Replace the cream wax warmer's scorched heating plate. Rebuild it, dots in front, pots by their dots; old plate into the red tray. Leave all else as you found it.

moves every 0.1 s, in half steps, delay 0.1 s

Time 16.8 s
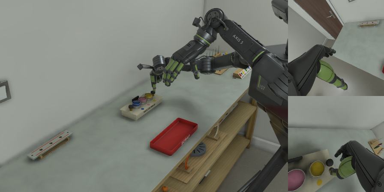C527 R513696659500600500491500600023t514520624i515573625m506544575r490540566l478539559e589659654 L532606495500600500595500531096t515512623i521394624m504394625r487393622l472396602e603590450

R500528496
R502522498
R502512500
hold
hold
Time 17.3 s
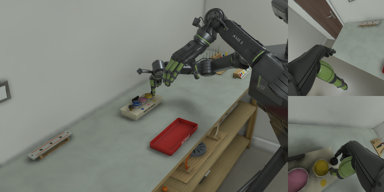C527 R512703658500600500491500600023t514520624i515573625m506544575r490540566l478539559e589661653 L532606495500600500595500531096t515512623i521394624m504394625r487393622l472396602e603590450

Rt501507500i500495500
Rt501503500i500498500
Rt501509499i501493499m500500498r500500499l501500499
Rt500505500i500496500m499500500r500501500l501500500
Ri500499500r500501500
Rt499503500i499502500m500500501r500500501
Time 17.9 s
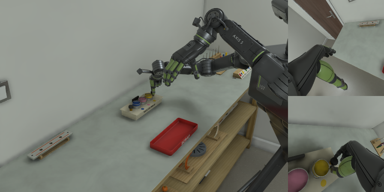C527 R512703658500600500491500600013t515528624i516569625m506544573r490540566l479539559e589661653 L532606495500600500595500531096t515512623i521394624m504394625r487393622l472396602e603590450

Rt500501500i500498500
Rt501508498i501490498m500500498r500500498l500500499
Rt501514496i502483496m500500497r500500497l500500497
Rt501516495i502481495m500500497
Rt501516495m500500497r500500497l501500497
Rm500500497r500500497
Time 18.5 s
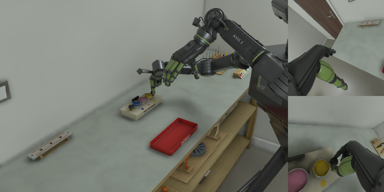C527 R512703658500600500491500600009t515532624i515567625m506544571r490540564l479539557e589661653 L532606495500600500595500531096t515512623i521394624m504394625r487393622l472396602e603590450

Rt502516495m500500497l501501498
Rm500500497r500500497l500500498
hold
R504496498502498500500m500500497r500500497l500500498
R504496498502486500500
R504496498500472500500m500500497r500501498l500501498e519482525
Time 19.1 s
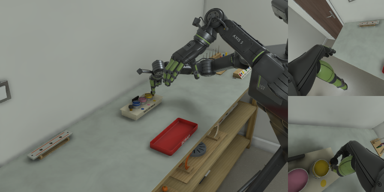C527 R512702658500600500490500599009t515532624i515567625m506544567r490540559l479540554e589661653 L532606495500600500595500531096t515512623i521394624m504394625r487393622l472396602e603590450

R504496498498460500500
R502496498500450500500i503481494m500501498l500501499
R502496498500438500500t500515495r499501499l500501499
R502498496500426500500
R502498494498420500500
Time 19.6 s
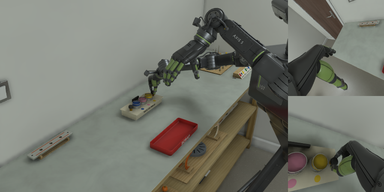C527 R512703659500600500451500587009t516532624i515567625m506545563r490541557l478541551e598654662 L532606495500600500595500531096t515512623i521394624m504394625r487393622l472396602e603590450

R502496494498418500500r500501499
R502498494498418500500
R502498494500418500500
R502498494500422500500
R502498494498426500500e506482506
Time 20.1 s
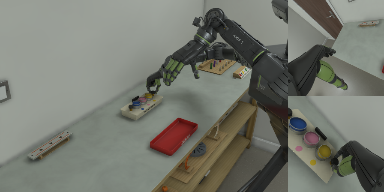C527 R513702659501600501404500529009t513532624i515567625m506545563r490542556l478541551e610643670 L532606495500600500595500531096t515512623i521394624m504394625r487393622l472396602e603590450

R502498496498430500500t505517495i503483495r500501500
R502498498498432500500
R502496498498442500500
R502498496498468500500
hold
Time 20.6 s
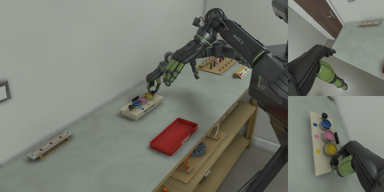C527 R513702659500600500406500466010t513530624i515565625m506545563r490543556l478541551e608640671 L532606495500600500595500531096t515512623i521394624m504394625r487393622l472396602e603590450

Rt505519494i502487496
hold
R504498496t503512497i501492498
R506498498500504500500t500502500i500499500
R508498498500516500500t500498500i500502500
R508498498498542500500t500496500i500503500
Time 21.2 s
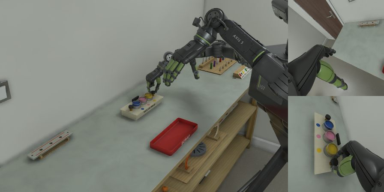C527 R513702659500600501407500462011t513529624i515565625m506545563r490543556l478541551e608640671 L532606495500600500595500531096t515512623i521394624m504394625r487393622l472396602e603590450

R508500498498564500500e522526499
R506498500500576500500t500498500e518560487
R502496502500586500500e503588470
R500496502500596502500e481574465
R500498502502602502500
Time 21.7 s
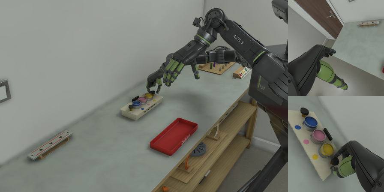C527 R514702659501600499402501520017t513525624i515570625m506545563r490543556l478541551e613652668 L532606494500600500595500531096t515512623i521394624m504394625r487393622l472396602e603590450

R500498504502604502500i500497499
R502496502502606502500
R502496502500606500500t502503500m500499511r500497510l501498509e418532444
R502496500500606500500t503508499i501495500m500499510r500497509l501498508
R502496498502580500500t502512497i501491498m500500505r500499504l500499504
